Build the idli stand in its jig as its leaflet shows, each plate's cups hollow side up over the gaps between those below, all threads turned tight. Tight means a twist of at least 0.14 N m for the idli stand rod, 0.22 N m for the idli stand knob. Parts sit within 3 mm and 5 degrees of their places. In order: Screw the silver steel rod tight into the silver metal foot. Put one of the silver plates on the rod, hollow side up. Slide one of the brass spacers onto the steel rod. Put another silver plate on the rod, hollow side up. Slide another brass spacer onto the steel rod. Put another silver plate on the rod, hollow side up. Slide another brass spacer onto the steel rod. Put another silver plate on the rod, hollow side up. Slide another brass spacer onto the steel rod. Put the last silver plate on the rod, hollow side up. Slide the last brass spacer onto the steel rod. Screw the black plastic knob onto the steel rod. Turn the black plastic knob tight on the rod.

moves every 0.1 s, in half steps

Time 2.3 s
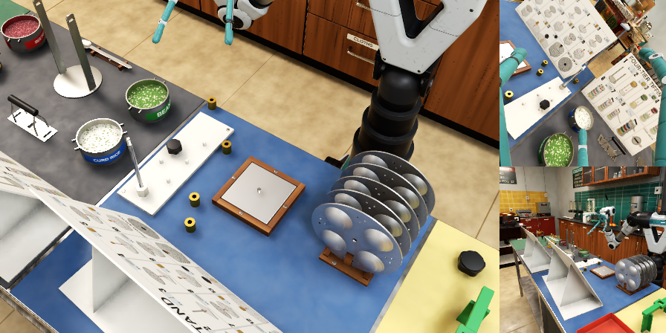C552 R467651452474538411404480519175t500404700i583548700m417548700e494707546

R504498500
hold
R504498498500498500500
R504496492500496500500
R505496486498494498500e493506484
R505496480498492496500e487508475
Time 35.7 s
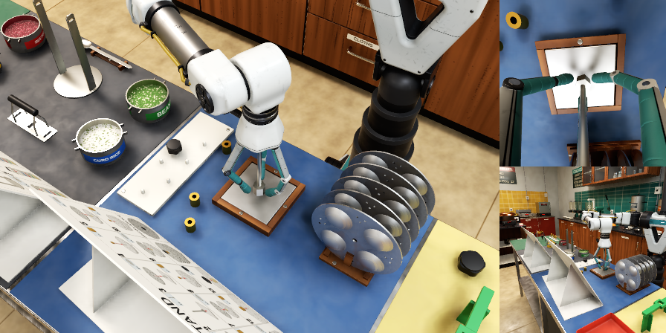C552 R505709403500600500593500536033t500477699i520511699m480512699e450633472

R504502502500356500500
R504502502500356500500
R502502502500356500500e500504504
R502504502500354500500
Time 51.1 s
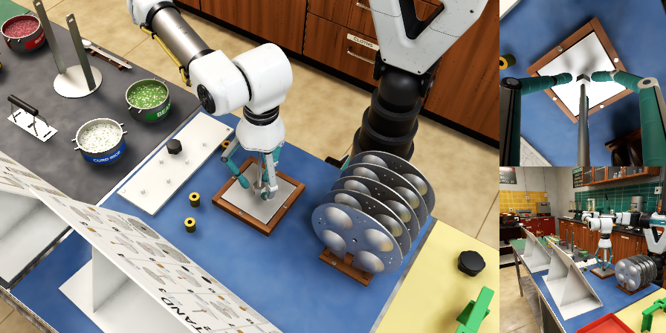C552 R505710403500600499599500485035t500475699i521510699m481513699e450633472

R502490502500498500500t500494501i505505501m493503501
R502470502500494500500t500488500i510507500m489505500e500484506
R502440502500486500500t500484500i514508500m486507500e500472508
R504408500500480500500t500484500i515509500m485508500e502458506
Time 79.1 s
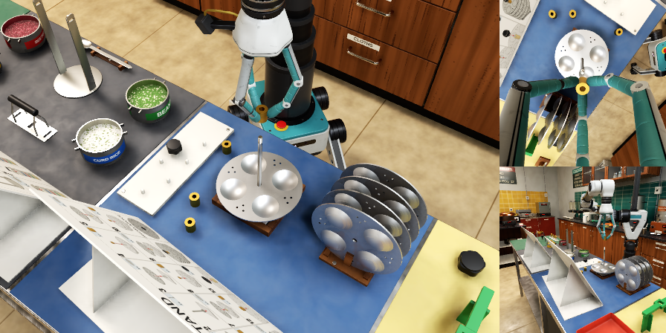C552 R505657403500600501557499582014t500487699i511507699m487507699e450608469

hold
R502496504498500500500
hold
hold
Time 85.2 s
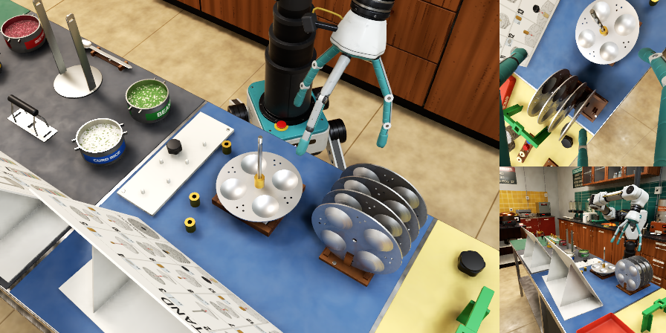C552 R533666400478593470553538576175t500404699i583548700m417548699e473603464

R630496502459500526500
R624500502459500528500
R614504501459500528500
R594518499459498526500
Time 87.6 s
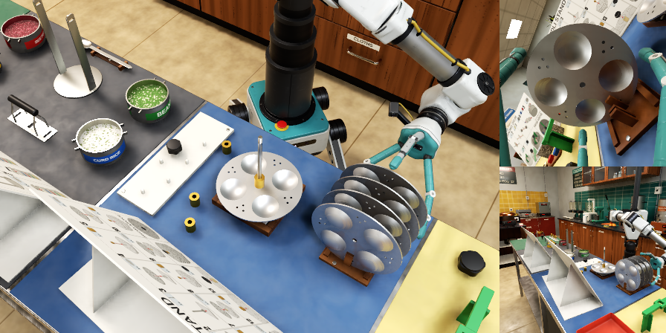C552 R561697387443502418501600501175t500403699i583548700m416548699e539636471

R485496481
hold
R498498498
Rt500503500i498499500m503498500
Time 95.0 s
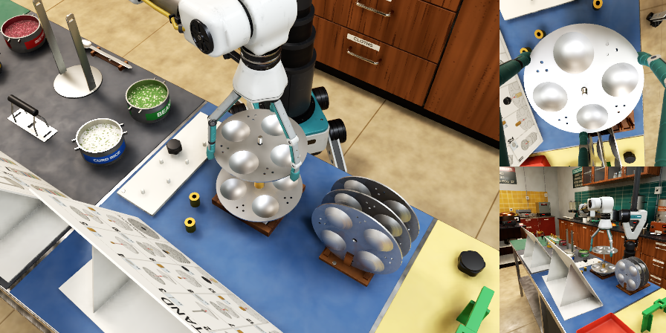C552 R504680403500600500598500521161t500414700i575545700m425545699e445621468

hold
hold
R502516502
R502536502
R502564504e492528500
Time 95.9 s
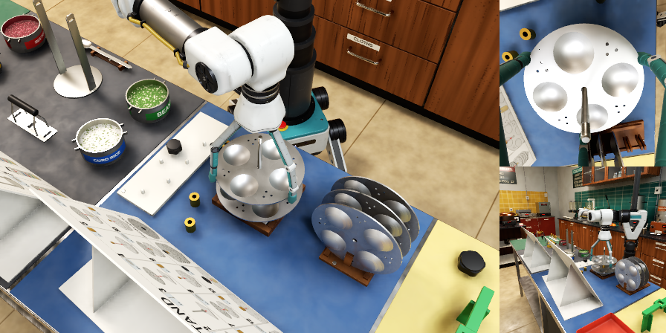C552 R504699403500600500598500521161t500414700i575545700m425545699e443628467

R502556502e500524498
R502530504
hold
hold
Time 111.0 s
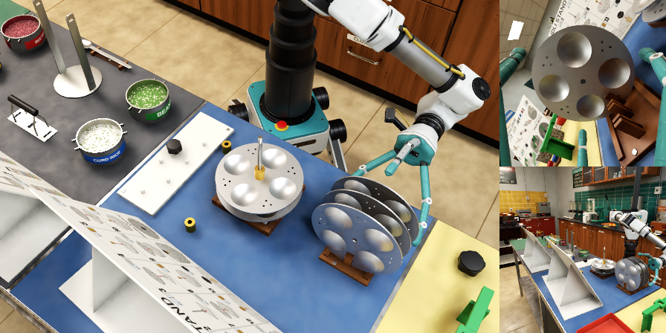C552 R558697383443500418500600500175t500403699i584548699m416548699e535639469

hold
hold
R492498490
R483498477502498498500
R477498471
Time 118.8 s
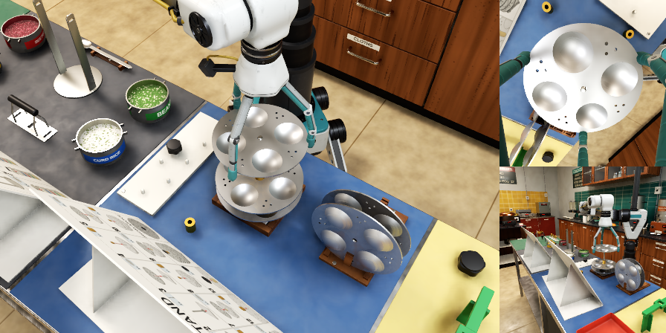C552 R505677403500600501553499585161t500413700i575545699m425544699e446617468

R502504502
R502510504
R502514504
R502512504
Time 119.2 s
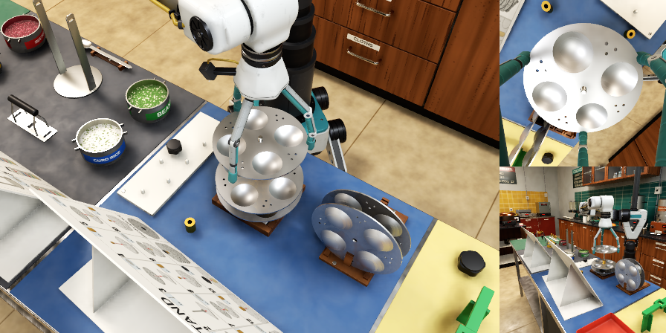C552 R505678403500600501553499585161t500413700i575545699m425544699e446618468

R502506502
hold
hold
hold
R502518504
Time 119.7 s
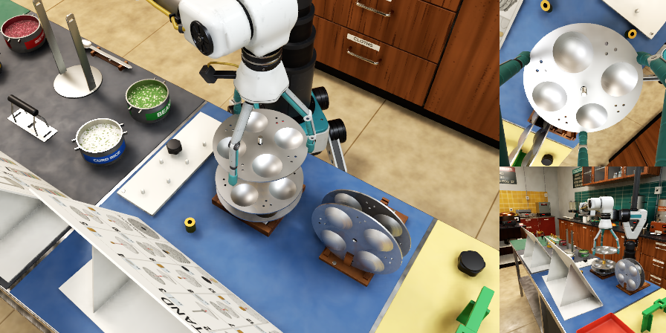C552 R505680403500600501553499585161t500413700i575545699m425544699e446618468

R502542504
R500570504
R500584502
R502578502
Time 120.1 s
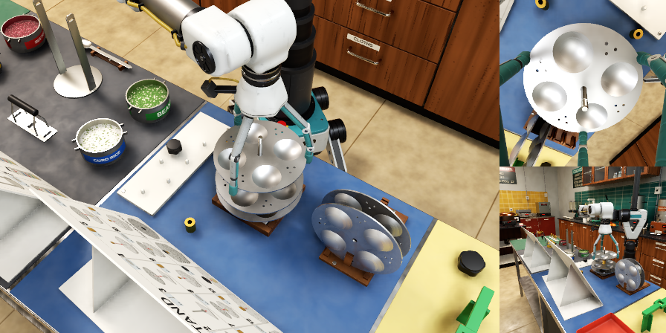C552 R505687403500600501553499585161t500413700i575545699m425544699e445623467

R502562502
R502536504
hold
hold
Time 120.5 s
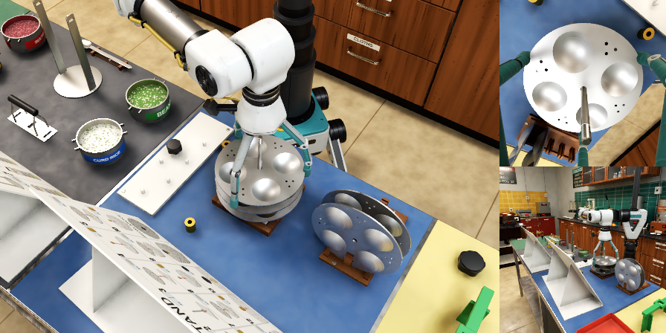C552 R505698403500600501553499585161t500413700i575545699m425544699e444626467

hold
Rt500519504i474484505m526485505
Rt500501500i500500501m500500501
Rt500499500i501500500m499500500
Rt500499500i501500500m499500500
Rt500499500i501500500m499500500
R502498502t500498501i501501501m499501501
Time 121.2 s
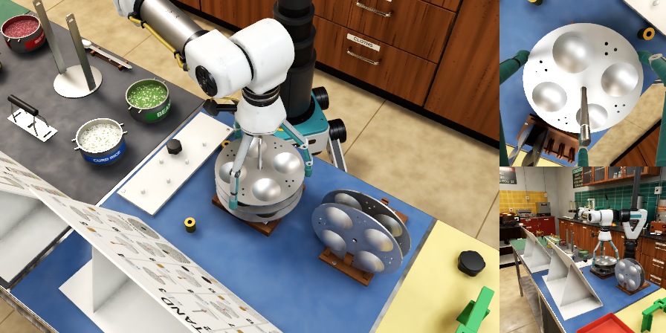C552 R505698403500600501553499585168t500410699i578546699m422546699e444626467

Rt500493501i505503501m495503501
Ri505502500m495502500
Rt500497500
hold
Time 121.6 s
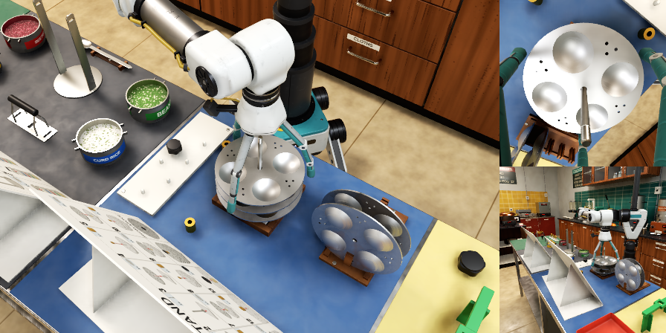C552 R505698403500600501553499585175t500403700i584549700m417548699e444626467

R500486504
R500464504
R502434502t500506500i495497500m505497500
R502406502500502500500t500511500i490494500m510494500
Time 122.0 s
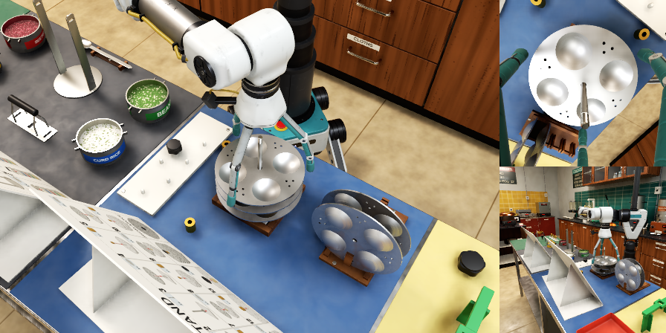C552 R505694403500600501553499585175t500406700i582547700m418547700e444625467

R502386504t500511500i490494500m510494500
R502372504500504500500t500510500i490494500m510494500
R493382522500506500500t500511500i490494500m510494500e501450512
R476410551500510502500t500510500i490494500m510494500
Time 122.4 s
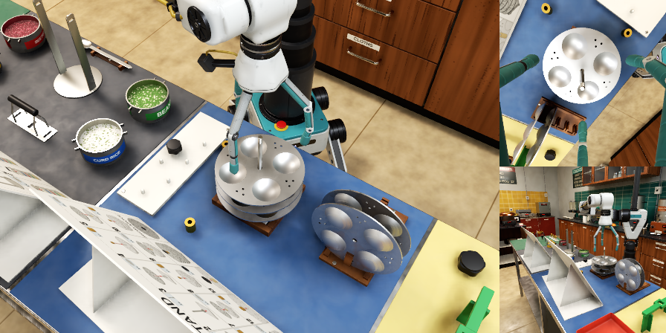C552 R504673404500600501555499583138t500424700i565538700m435537700e445617468

R456446582500514502500t500510500i490494500m510494500
R443476603500518500500t500510500i490494500m510494500
R439500611500518500500t500510500i490494500m510494500
R439520613500518500500t500510500i490494500m510494500
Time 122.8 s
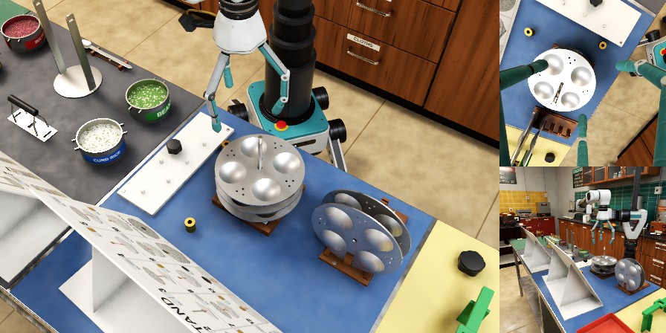C552 R495669420500600500563500578109t500437700i552530700m448530700e432616476

R445544601500516500500t500510500i490494500m510494500
R458574582502514500500t500510500i490494500m510494500
R471600555502512502500t500511500i490494500m510494500
R486618531t500511500i490494500m511494500e467540522
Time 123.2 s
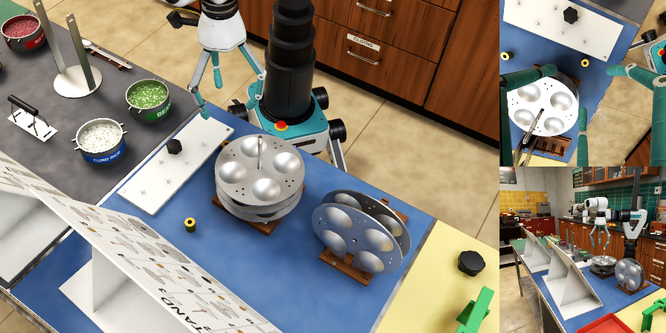C552 R488682432500600500569500572079t500452700i539522700m461522700e420622485

R495622514502506500500t500512500i489494500m511494500e479534515
R500620506500504500500t500512500i489494500m511494500e488536507
R502604504t500513500i489494500m511494500e492532504
R502582504500502500500t500512500i495497500m505497500
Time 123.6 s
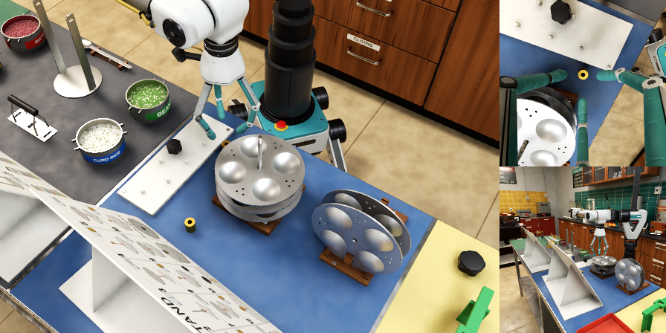C552 R488699433499600500571500571050t500466700i526515700m474515700e418628487

R502554504t500507500i496498500m504498500
Rt500504499i495497499m505497499
Ri498499500m502499500
hold
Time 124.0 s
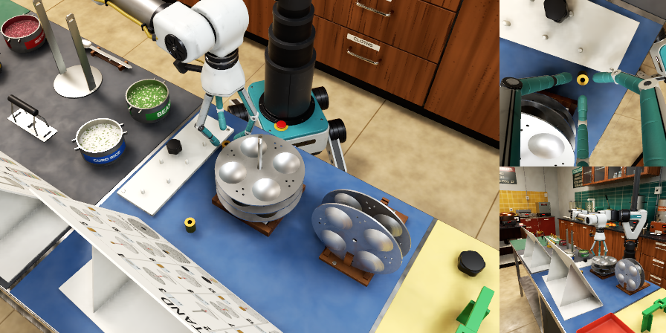C552 R488706433500600500571500570036t500475699i521512699m479512699e417630487

hold
R502516502t500502500i498499500m502499500
R502534502i497498499m503498499
R502546502t500506499i491495498m509495498
R502544502t500500501i499500500m501500500
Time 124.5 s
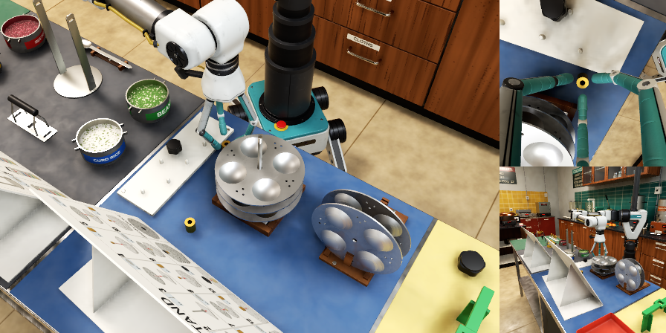C552 R488711433500600500571500570028t500478699i517510699m483510699e418631486

R500528502t500504499i496497499m504498499
Rt500499500i503502501m497502501
R502502502
Rt500501501i500500501m500500501
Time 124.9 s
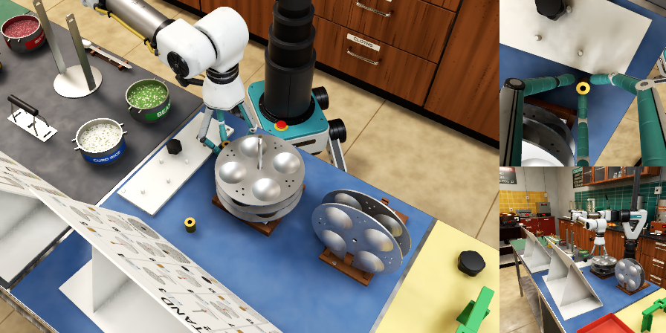C552 R488715433500600500571500570028t500479699i518510699m483510699e418632486

Rt500508501i497498501m503498501
Rt500504500i496498500m504498500
Rt500505500i495497500m504497500
Rt500503499i496498499m503498499
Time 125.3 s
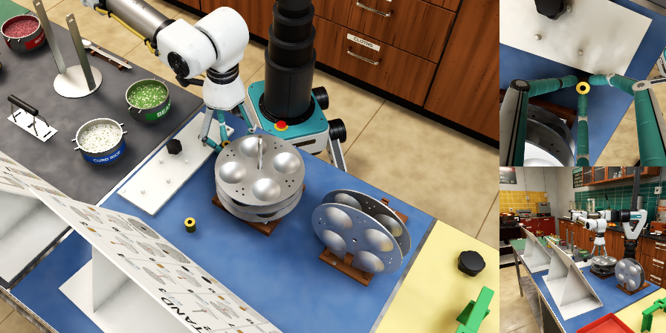C552 R488715433500600500571500570018t500485700i513508700m487508700e418632486

Rt500507498i492495497m508495497
Rt500508497i490494496m510494496
Ri491494496
hold
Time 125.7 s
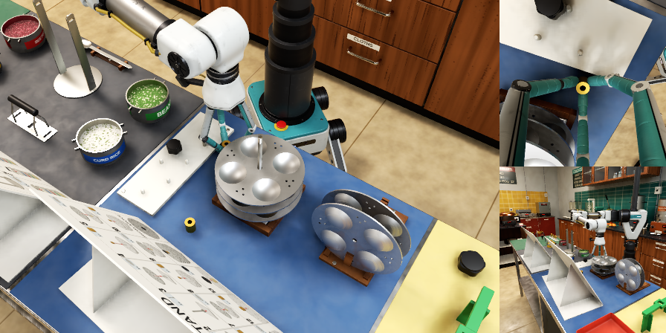C552 R488715433500600500571500570015t500487699i512507699m488507699e418632486

hold
R502472502498498500500
R502444502500494500500
R506408496500492500500
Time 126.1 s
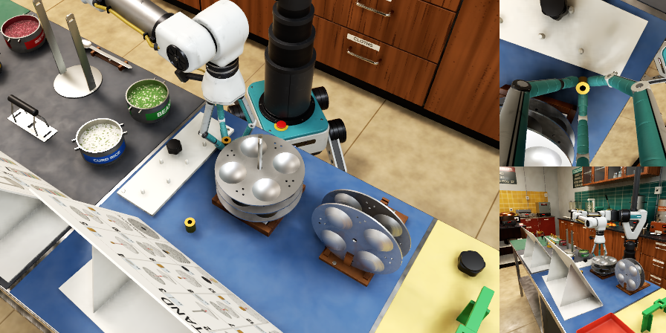C552 R488712433500600500570500571015t500487699i512507699m488507699e417632486

R511384486500488500500
R522374467500488500500e527458477
R532374451500488500500e544450464
R541378436500488500500
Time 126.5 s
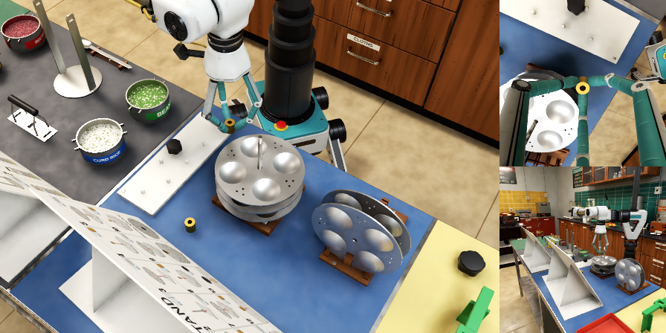C552 R491690427500600500565500576015t500487699i512507699m488507699e421625483

R547382428500490500500
R550384424500490502500
R550388422498490502500
R550390424498490502500
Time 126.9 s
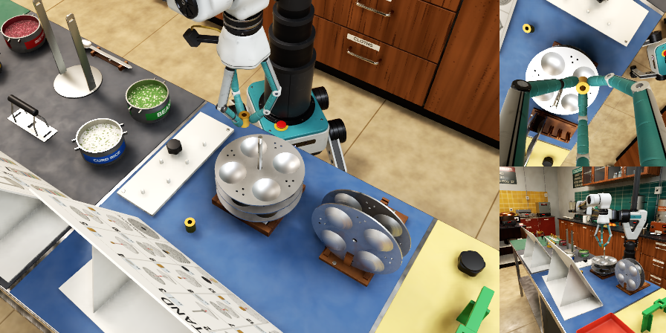C552 R499672414500600500560500580015t500487699i512507699m488507699e434617475

R545396430498492500500
R539414444498492500500
R528434457
R517460477
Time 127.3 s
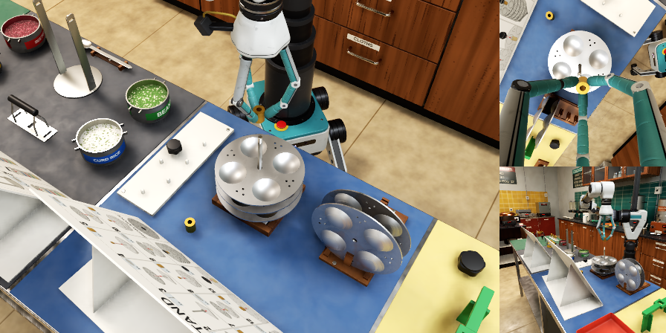C552 R504660405500600500557500582015t500487699i512507699m488507699e447610469

hold
hold
hold
R502496502
hold
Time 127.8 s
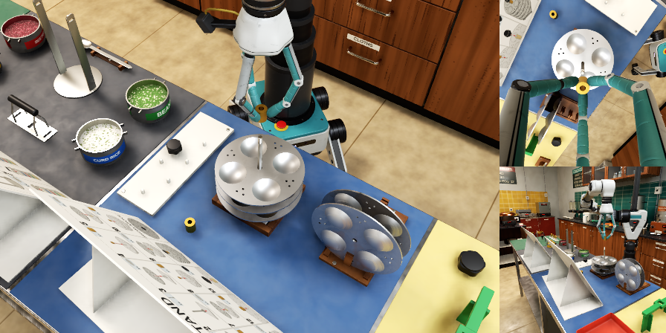C552 R505657403500600500557500582015t500487699i512507699m488507699e449609469

R502508502
R502526502i493494497
R502544502
R502552502
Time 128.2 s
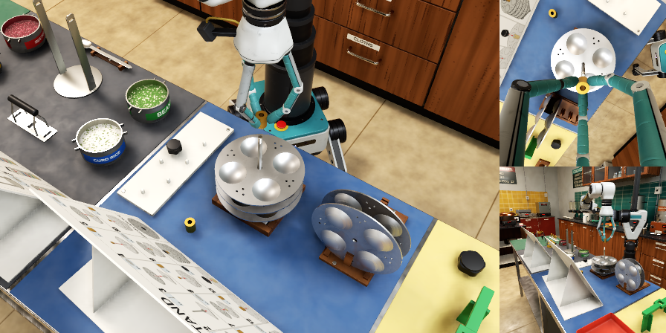C552 R505662403500600500557500582015t500487699i512507699m488507699e449611468

R502550502
R500538502
R502528504
R502524504
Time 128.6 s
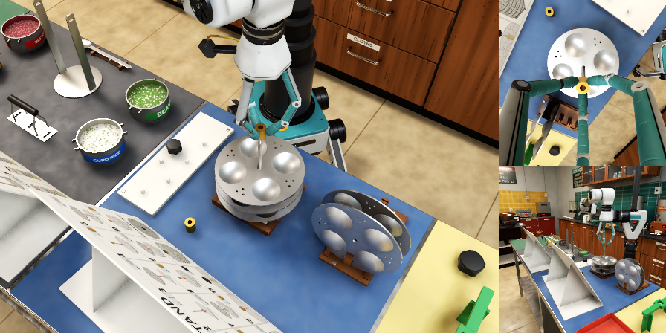C552 R505669403500600500557500582015t500487699i512507699m488507699e447614468

R502524504
R502528502
R502526502
hold
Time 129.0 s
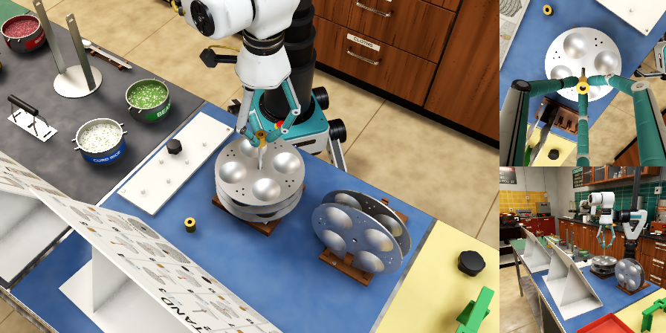C552 R505674403500600500557500582015t500487699i512507699m488507699e446616468

hold
hold
Ri492495497m507493497
hold
